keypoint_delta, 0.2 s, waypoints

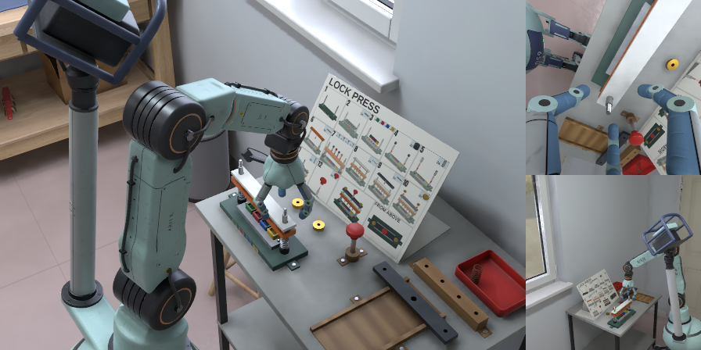R 41 1037 1089, 0 100 1, 85 0 53, 78, tips 0 -46 147, 41 24 147, -41 24 147. Base. Camera 1990, 0 65 76, 100 0 0

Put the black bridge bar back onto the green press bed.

R532516462505499501498499496t500499500i499499500m501499500 B500500500
